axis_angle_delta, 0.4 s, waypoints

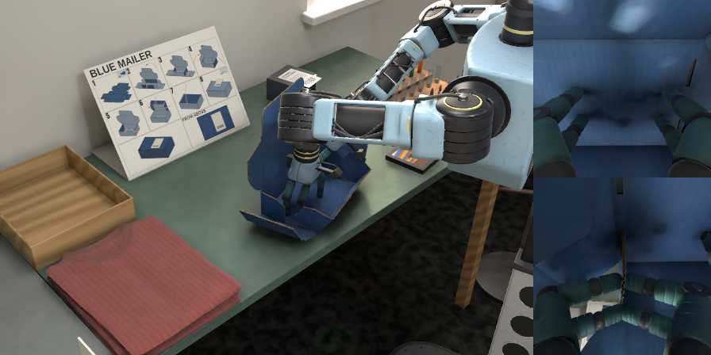R 501 -112 853, 58 1 -82, -1 100 0, 0, tips 19 -6 108, 19 7 109, -19 5 107, -19 -5 107. L 449 34 816, 0 0 -100, -1 100 0, 87, tips 19 52 131, 19 -51 130, -19 -50 131, -19 49 131. Base. Camera -128 1197 1807, 41 -70 -58, -86 -51 0

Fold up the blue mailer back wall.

right position: -0.1 0.0 -0.3; rotation: -0.57 0.82 0.07 0.4; thumb: 0.0 0.6 -0.6; index: 0.0 -1.0 -0.9; middle: 0.0 -0.9 -0.7; ring: 0.0 0.9 -0.7
left position: -0.5 0.9 3.0; rotation: -0.54 0.79 0.30 0.7; gripper: 6.8; thumb: 0.0 -1.0 0.1; index: 0.0 1.3 0.1; middle: 0.0 1.3 0.1; ring: 0.0 -1.2 0.1
base: 0.0 0.0 0.0
